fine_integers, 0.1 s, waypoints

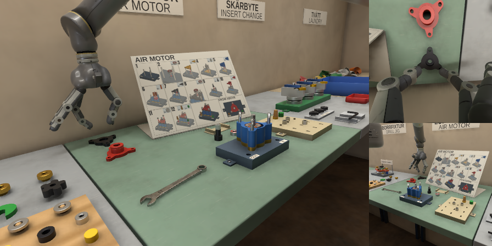R 757 221 76, 0 0 -100, 13 99 0, 42, tips 0 -34 176, 30 125 157, 0 32 178, -30 124 157. Base. Camera 46 424 250, 76 -58 -28, -62 -78 -7
75701,22068,7617,2099,31335,-61,4208,0,-3371,17580,3034,12464,15680,0,3167,17798,-3034,12438,15732,0,0,0

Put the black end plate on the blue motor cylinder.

75642,22017,7623,2209,31363,-32,4217,0,-3349,17572,3034,12455,15740,0,3178,17791,-3034,12429,15741,47,0,0
